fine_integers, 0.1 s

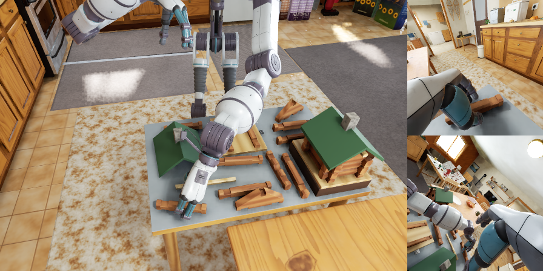R 619 -151 423, 34 4 -94, 69 67 28, 119, tips 21 -14 152, 30 130 154, 6 130 155. L 982 -121 41, -4 -37 -93, -100 8 1, 36, tips 21 -29 153, 30 -86 154, 6 -86 154. Base. Camera 1473 -38 823, -72 -2 -69, -2 100 0
61948,-15094,42341,11347,25904,2534,11900,2131,-1360,15190,2994,12960,15360,575,13027,15451,98170,-12112,4102,19214,-20764,3643,3618,2117,-2942,15350,2966,-8553,15433,597,-8646,15419,0,0,0

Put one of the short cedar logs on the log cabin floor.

61938,-15085,42336,11346,25906,2541,11900,2124,-1353,15192,2996,12954,15362,572,13023,15453,98175,-12111,3301,19242,-20771,3670,3585,2182,-2989,15267,2963,-8571,15437,597,-8673,15406,-6,3,1
